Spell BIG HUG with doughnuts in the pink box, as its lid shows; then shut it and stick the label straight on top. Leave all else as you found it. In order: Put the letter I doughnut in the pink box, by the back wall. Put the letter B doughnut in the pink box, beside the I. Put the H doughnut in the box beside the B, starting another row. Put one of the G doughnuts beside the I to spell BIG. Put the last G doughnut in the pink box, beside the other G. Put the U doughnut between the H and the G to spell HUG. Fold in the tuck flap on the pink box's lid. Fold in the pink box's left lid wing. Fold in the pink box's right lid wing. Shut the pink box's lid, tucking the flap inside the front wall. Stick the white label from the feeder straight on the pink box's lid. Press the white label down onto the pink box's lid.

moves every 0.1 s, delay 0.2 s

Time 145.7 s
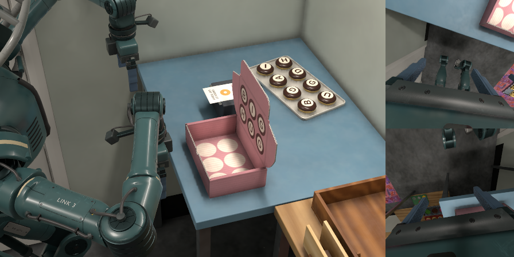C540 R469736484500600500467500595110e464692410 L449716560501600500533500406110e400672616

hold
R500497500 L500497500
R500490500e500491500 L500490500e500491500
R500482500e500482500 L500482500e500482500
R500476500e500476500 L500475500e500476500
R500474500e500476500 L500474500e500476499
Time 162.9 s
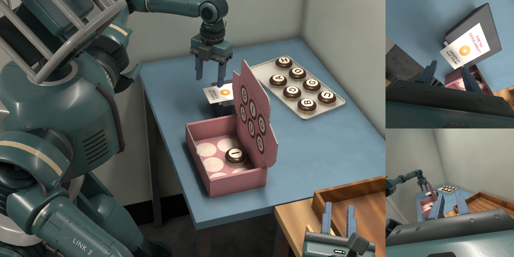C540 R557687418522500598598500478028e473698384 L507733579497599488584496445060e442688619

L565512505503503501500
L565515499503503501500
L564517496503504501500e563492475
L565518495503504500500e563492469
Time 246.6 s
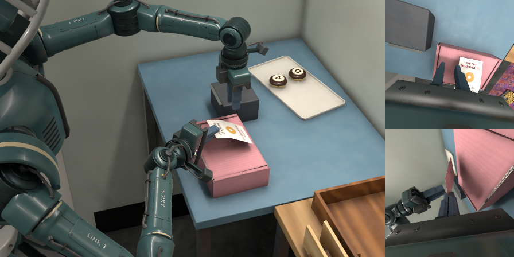C540 R507731522560522577475597492000e469727405 L520727543503600501530500404024e450678574

R496519499 L508512470
R497516500 L508515469
R498510500 L506521476
L504526486500499500500
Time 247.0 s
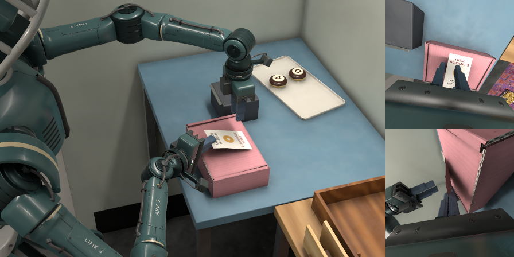C540 R505739522561521576475597493000e465732405 L522731534503600501530500404024e454680567

L502526495
L500524499
L500518501
L500513500
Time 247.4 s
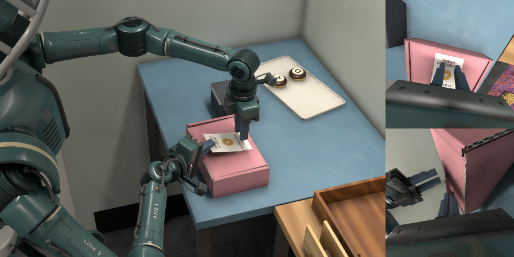C540 R504742522561521576475597493000e463734405 L524741527502600501530500405024e456685560

L500506500
hold
hold
R500500500500500500512
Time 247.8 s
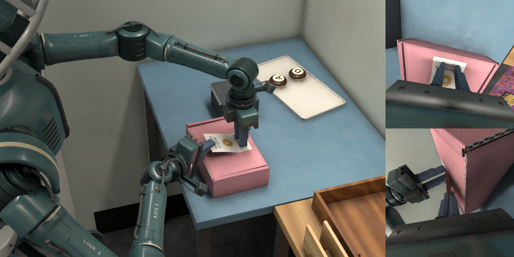C540 R504742522561521576475597493000e463734405 L524745527503600501530500405023e456688560

R499500499 L500503500
R494498493
R489496485500500500504
R487493476
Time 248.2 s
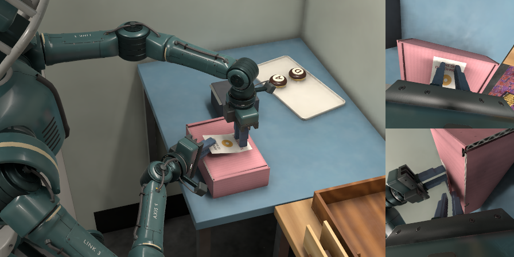C540 R504742522561521576475597493012e463734405 L524745527503600500530500405023e456688560

R489492470500500500512 L500502500
R495490464e493482464 L499498500
R501488458500500500515 L496494499
R504486455 L487494495e497493513
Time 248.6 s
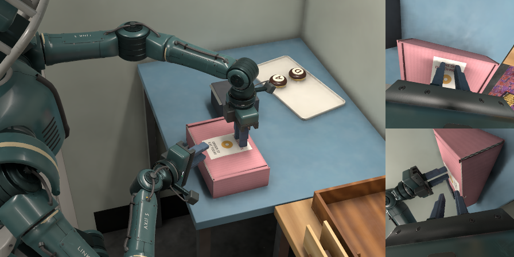C540 R499739511561521576475597493027e460732396 L524745527503600500530500405024e456688560

R504486457500500500508 L479498492
R504488465 L482505494
R503492475 L492509498500500500500
R502497487
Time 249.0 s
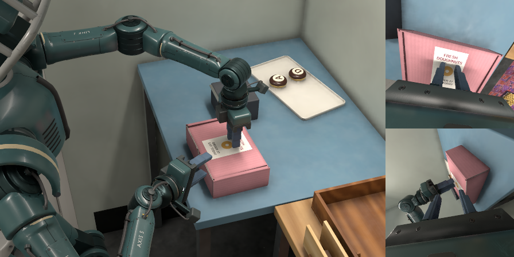C540 R500733493561522576475597493044e455721379 L518744525503600501530500405024e454686565

R501499495
L499498500
L497494499
L487494495
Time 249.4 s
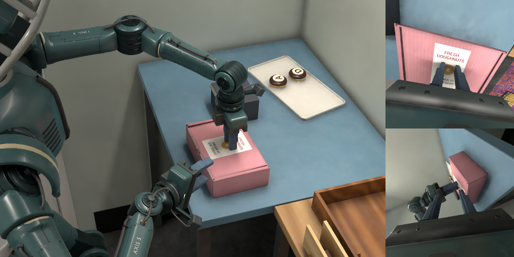C540 R501732488561522576475597493044e452716373 L517746525503600501530500405024e454687567

L478498492
L482505495
L492509498
L498508499
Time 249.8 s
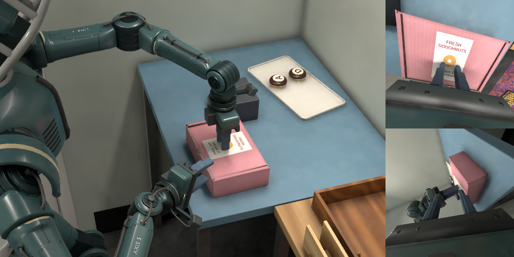C540 R501732488561521576475597493044e452716373 L511744523503600501530500405024e452686570

L500502499
L499498499
L497494499
L488493496
L481498494
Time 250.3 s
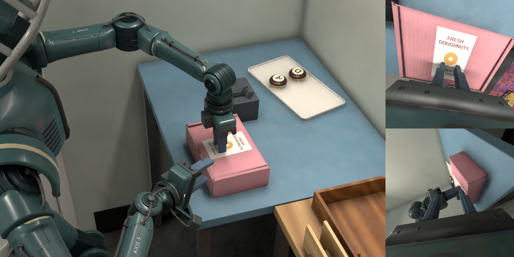C540 R501732488561522576475597493044e452716373 L510746523503600501530500405024e452687571

L485505495
L493510498
hold
L500503500
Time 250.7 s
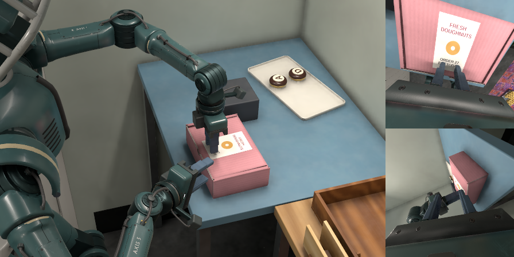C540 R501732488561521576475597493044e452716373 L504745521503600501530500405024e450687574

hold
hold
L500495500
L500485501500500501506e501489499
L501472507500500500500
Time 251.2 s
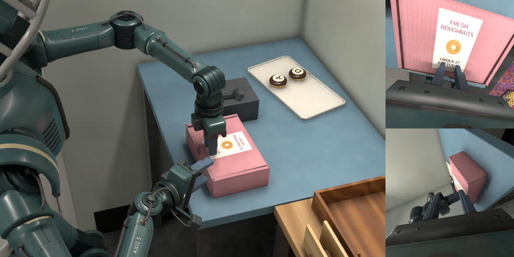C540 R501732488561521576475597493044e452716373 L504746521503600501530500405024e450688574

L501465515500500500517
L501464527
L502463538500500500517
L502466541
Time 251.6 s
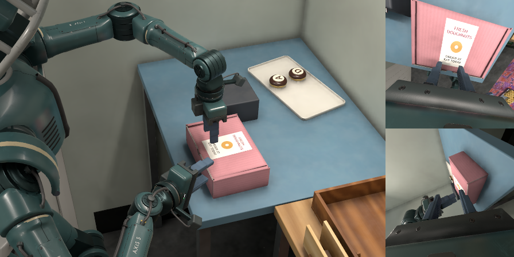C540 R501732488561522576475597493044e452716373 L504735525503600501530500405043e449682576

L502470538500500500508
L501477529
L501484520e493489507
L501493510
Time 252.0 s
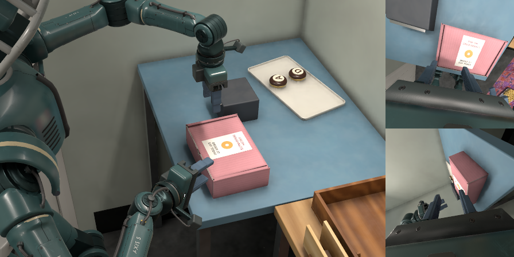C540 R501732488561521576475597493044e452716373 L505721541503600501530500405060e444677584

hold
L500500501
hold
hold
hold
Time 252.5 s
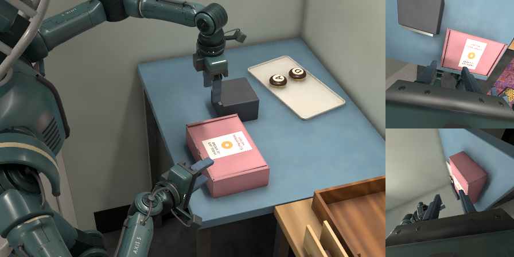C540 R501732488561521576475597493044e452716373 L505718545503600501530500405060e442674586

hold
hold
hold
hold
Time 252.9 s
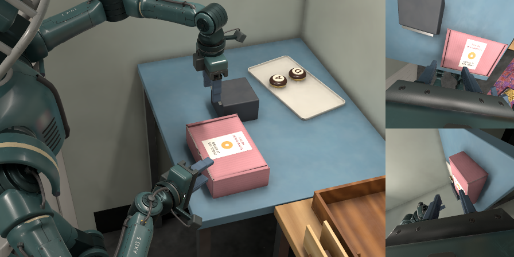C540 R501732488561522576475597493044e452716373 L505718545503600501530500405060e442674586

hold
hold
hold
hold
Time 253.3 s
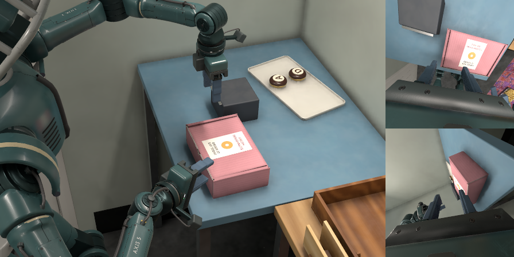C540 R501732488561522576475597493044e452716373 L505718545503600501530500405060e442674586

done
